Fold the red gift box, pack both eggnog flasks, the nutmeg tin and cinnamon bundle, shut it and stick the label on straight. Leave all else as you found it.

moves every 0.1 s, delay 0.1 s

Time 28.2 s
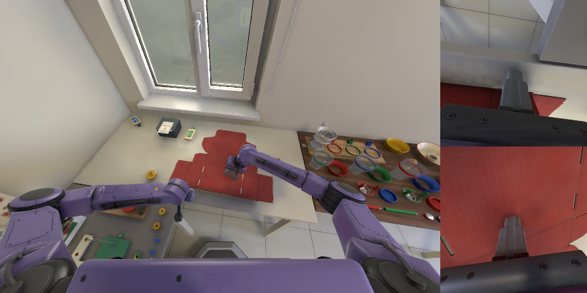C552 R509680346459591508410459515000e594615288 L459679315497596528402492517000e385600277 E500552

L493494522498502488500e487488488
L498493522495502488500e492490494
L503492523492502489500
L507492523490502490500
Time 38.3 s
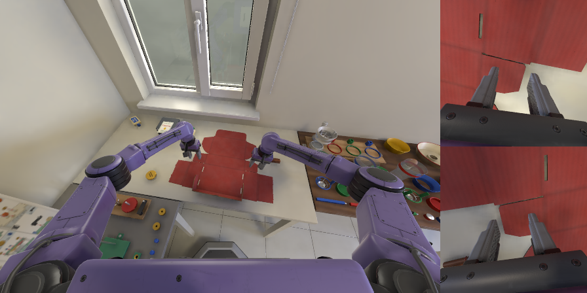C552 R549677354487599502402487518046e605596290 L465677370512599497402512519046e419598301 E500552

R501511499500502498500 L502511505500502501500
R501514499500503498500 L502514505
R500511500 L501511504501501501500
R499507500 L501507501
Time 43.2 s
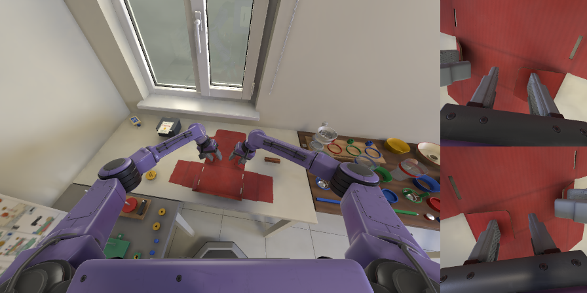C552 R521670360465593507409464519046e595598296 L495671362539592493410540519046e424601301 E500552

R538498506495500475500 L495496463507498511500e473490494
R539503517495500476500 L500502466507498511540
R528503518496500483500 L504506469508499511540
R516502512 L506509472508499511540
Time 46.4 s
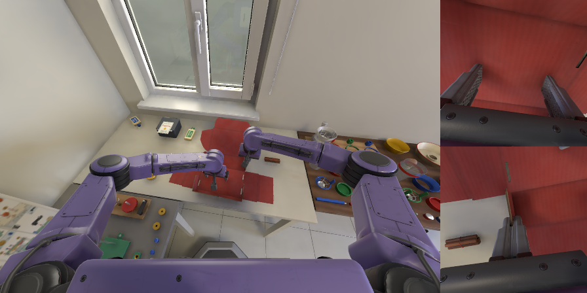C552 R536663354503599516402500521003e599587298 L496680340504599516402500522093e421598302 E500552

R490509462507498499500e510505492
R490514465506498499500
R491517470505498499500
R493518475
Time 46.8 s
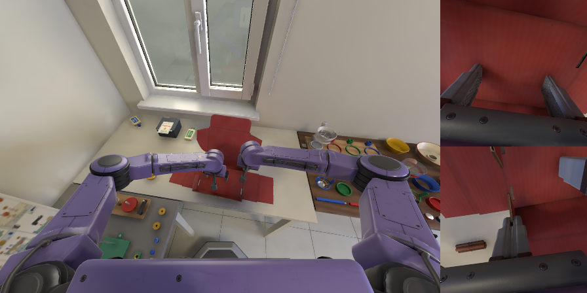C552 R533664343506596528402500521003e603588295 L496680340504599516402500522093e421598303 E500552

R494517481500498500500
R495513487
hold
hold
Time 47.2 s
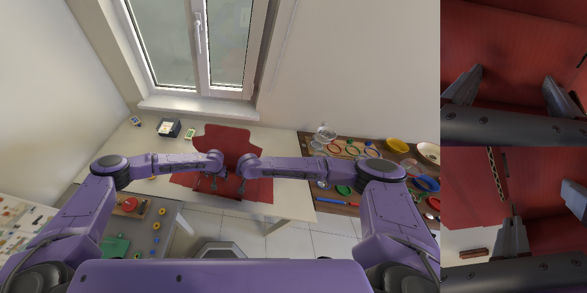C552 R532669336507594532402500521003e604590294 L496680341504599517402500522093e421598303 E500552

R498504497497499501500
hold
R498504498
R498504498498499500500 L497500502502498500460e495502498
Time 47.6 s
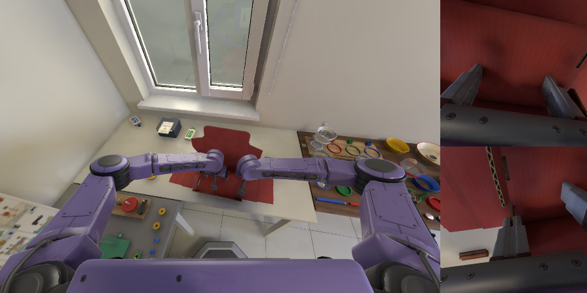C552 R532669336507594533402500520002e604590294 L496680340504599517402500522093e421598303 E500552

R498504498500499500500 L494479503506499499460e485492498
R498505498501499500500 L488459505510499498460e473482497
R499504498502499499500 L482440508515500496476e463471495
R499504498502499499500 L473441506518500496500e456472489
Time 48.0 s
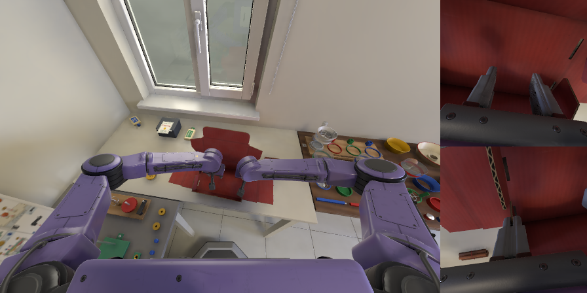C552 R531669335507594534402500520002e604590293 L494673341505597523402500522037e417596301 E500552

L464450504520500496500e449479480
R500503499500500500500 L456469498520500496500e444489470
L451490489519500496500e444499462
L457515485515500497500
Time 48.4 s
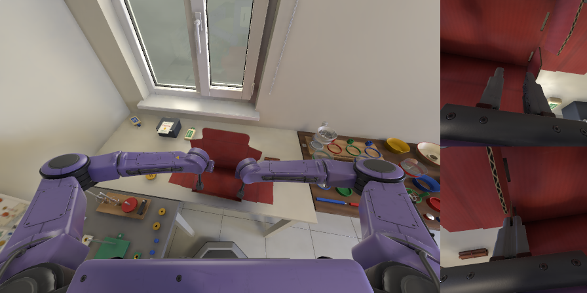C552 R531669335507593536402500520002e603591293 L483658342509589544402500522032e401588296 E500552

L472537488509500498500
L488547494
L497547498
L500538499
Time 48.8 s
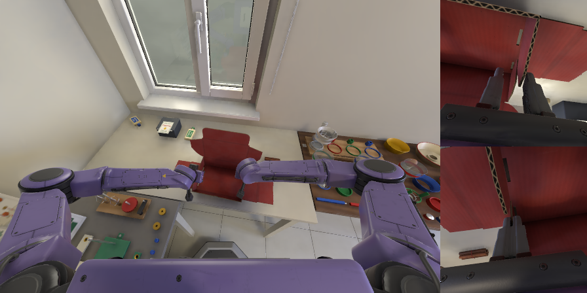C552 R531669334507593536402500520002e604591294 L474668338512584553402500522032e392592288 E500552

L499526500
R500503500500500500500 L501516504
L503508514e507506503
L505506522
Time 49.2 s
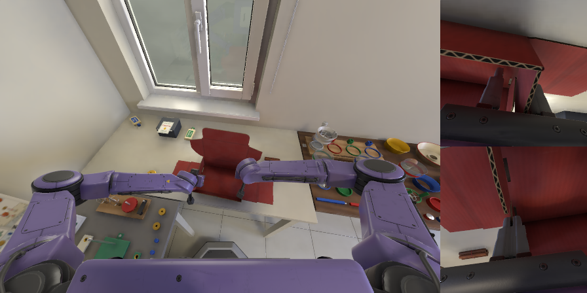C552 R531669334507593536402500520002e604591294 L474676339512584553402500522032e394596288 E500552

L506508527
L505509524
hold
hold
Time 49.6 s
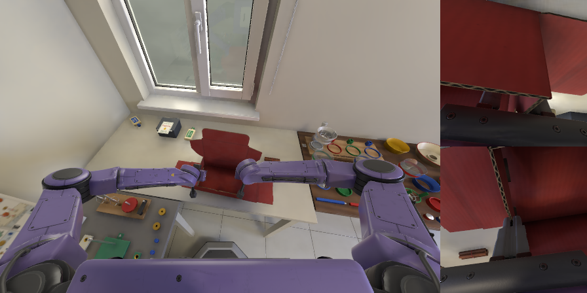C552 R531670334507593536402500520002e603591294 L475678346511585552402500522032e397597291 E500552

hold
L500502501501500500468
hold
hold
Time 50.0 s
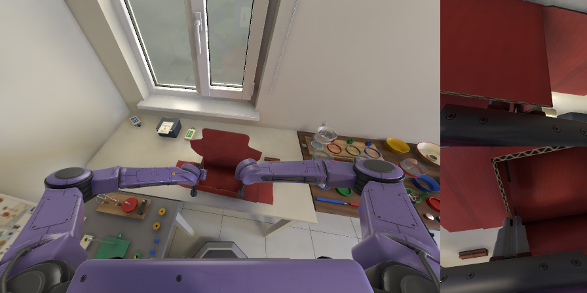C552 R531670334507593536402500520002e604591294 L476678347511585552402500522007e398597291 E500552

hold
L500503500501500500500
hold
hold
hold
R500500501500500500500
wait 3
R500500501500500500528
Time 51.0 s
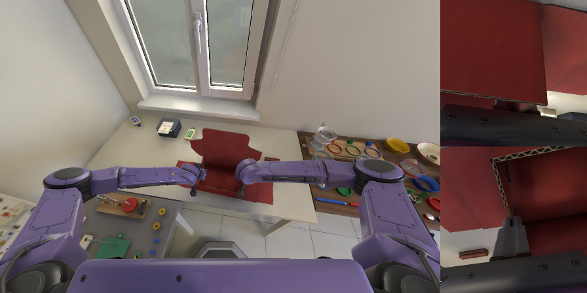C552 R531670334507593536402500520002e604591294 L475678347512584552402500522007e398597291 E500552

hold
hold
hold
R501493498501500501500
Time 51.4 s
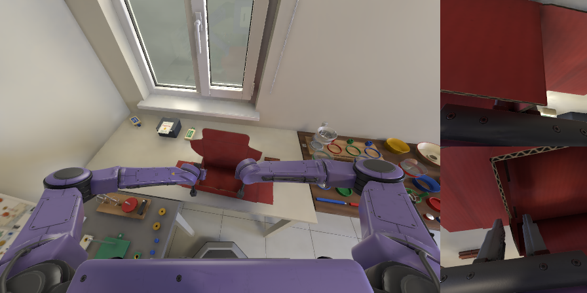C552 R531670335507593536402500520030e604591294 L476678347512584552402500522007e398597291 E500552

R502474494504501503500
R508461490505501506500
R521463487501500512500e541482467
R535476485495499516500e553486449
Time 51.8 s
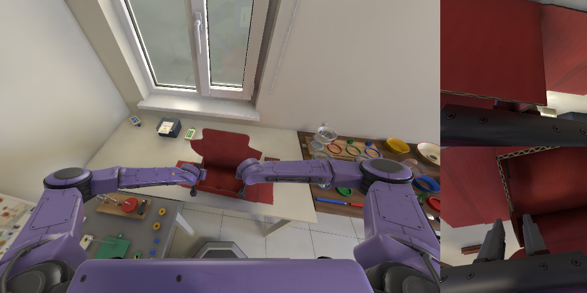C552 R532663333505592539402497520030e607588292 L476678347512584553402500522007e398597291 E500552

R545490486490498519500
R550498486488497520470
R553502487487497520500
R556504486489497517500 L500503500500500499500
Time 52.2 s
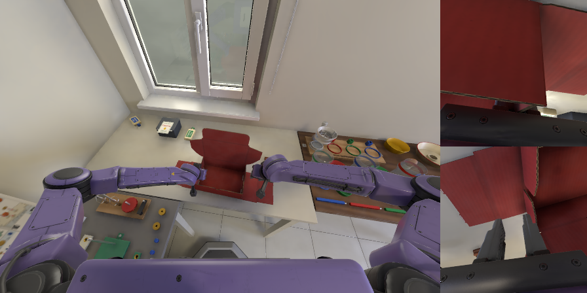C552 R544657328487594532404480520030e623583274 L475678347512584553402500522007e397597291 E500552

R560507486492498511500 L500503500500500497500
R561512487495499505500 L500502500499500494500
R557521488 L500502500499500491500
R544529491498500499500 L499502500498500490500
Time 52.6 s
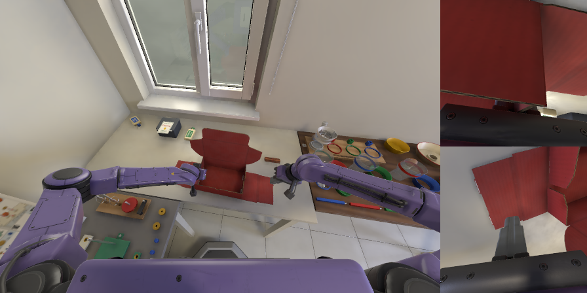C552 R563659324472593521408467520000e632579254 L475678347513584552402502522007e397597291 E500552

R523536495499500498500 L499502500498500490500
R505534499 L499502501498500491500
R497524500 L499502501
hold
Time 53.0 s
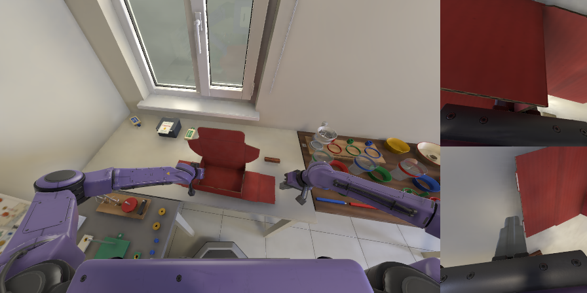C552 R573669321472594520407468521000e633580250 L475678347522583551403512521007e394597288 E500552

hold
hold
hold
R499500501
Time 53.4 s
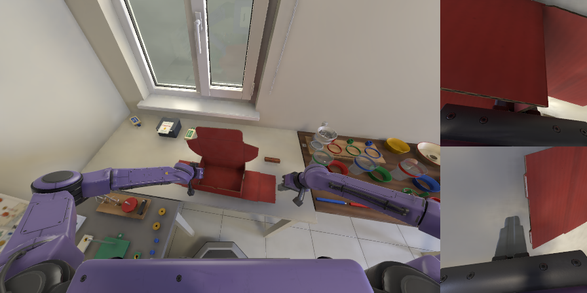C552 R573672321473594520407469521000e633580252 L475678347524583550403515521007e393596288 E500552

hold
R496500502 L500502500
R489500503
R483500504 L500502500501500501500
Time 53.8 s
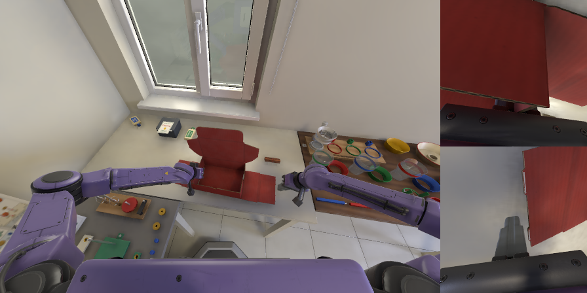C552 R573672321473594520407469521000e633580252 L475678347524583550403515521007e393596288 E500552

R481498504 L500503500501500505500
R484496504501500501500 L501503500502500509500
R487495504502500503500 L503503499503500511500
R488491504504500505500 L504503499503500510500
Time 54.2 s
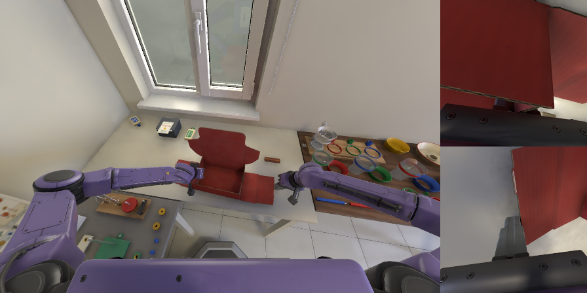C552 R568672322474594520407469521000e632581256 L475678348519584551403509522007e395596289 E500552

R487482505506501509500
R483474506508501512510
R482470507510502513507
R480472508511503511512
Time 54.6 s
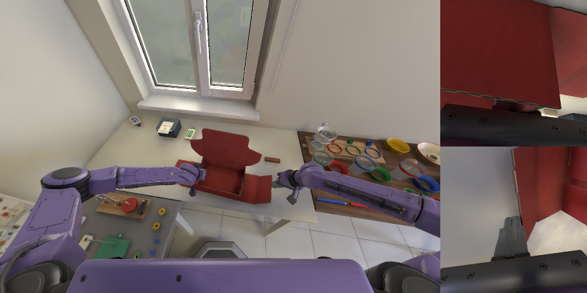C552 R565667324467591526410461520009e633580253 L476678347514584552403502523008e397597291 E500552

R479477510512505507500
R476482512513506503539
R473489513513507500500
R470494513513507498520e494510520
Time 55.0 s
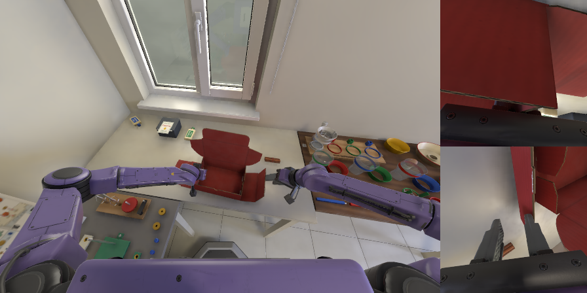C552 R558659327461583539415451519042e633579251 L476678347513584553403501523007e397597291 E500552

R467499514513508498500e492515526
R465500515513508498508e488521530
R462501515512507498500
R463501514510506498500
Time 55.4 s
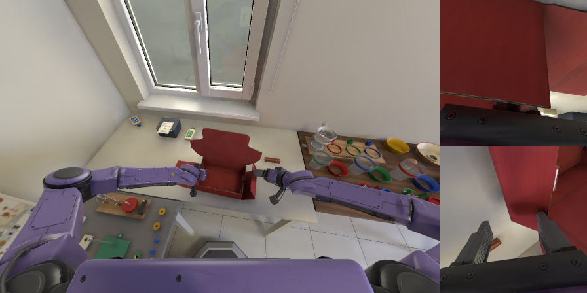C552 R548658331466578553415450519070e631584258 L476678347512584553402500522007e398597291 E500552

R468503511507504499500
R473505508
R475508506
R477511505500499498500
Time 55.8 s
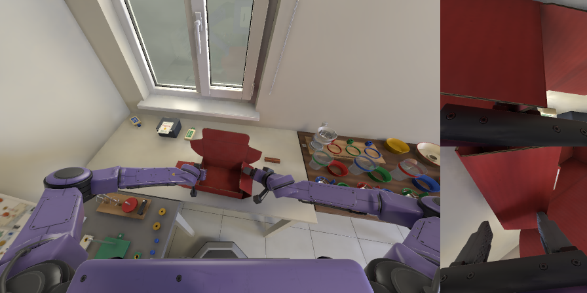C552 R537658334471573562416450519070e626591268 L476678347512584553402500522007e398597291 E500552

R479513505498499493500
R483515504496499487495
R487517503495500481500
R492518502495500479490
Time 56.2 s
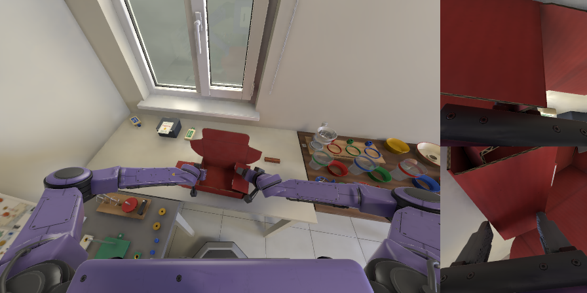C552 R530662336475575561413455519065e619595276 L476678347512584553402500522007e398597291 E500552

R496516501496500480500
R499514500496500483493
R501514500496500485500
R502513500496500486495
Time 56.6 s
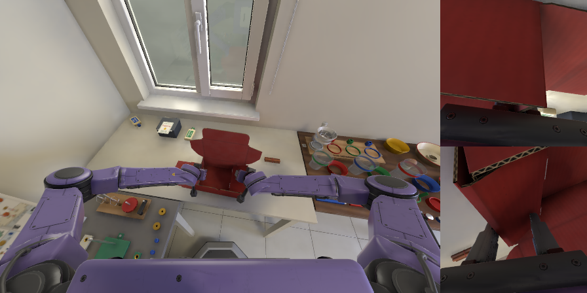C552 R528667336492581558405476521049e610597286 L476678347512584553402500522007e398597291 E500552

R504512500496500485497
R504511500496500485500
R504510500496500485497e480508511
R504512500496500485495
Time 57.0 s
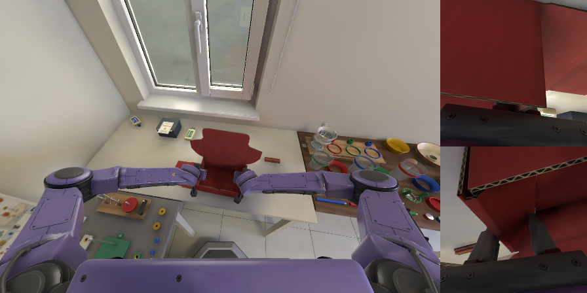C552 R529670336505584555403492521046e604599290 L476678347512584553402500522007e398597291 E500552

R503515500497500486500
R502515500497500488497
R503510500
R504505500499500496490
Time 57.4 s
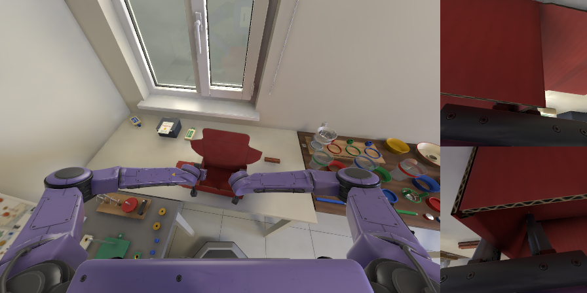C552 R530674336519584552403509521040e598602293 L476678347512584553402500522007e398597291 E500552

R504501500
R504500500
hold
R503500501500501499493
